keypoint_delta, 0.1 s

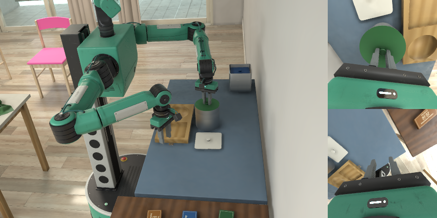R -78 888 1166, 0 100 0, -60 0 -80, 37. L 139 987 1579, 1 100 0, -86 1 50, 18. Base. Camera 1131, -5 54 84, 100 9 0

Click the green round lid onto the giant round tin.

R503501499499499500499499500 L499502500516500492485501510 B500500500
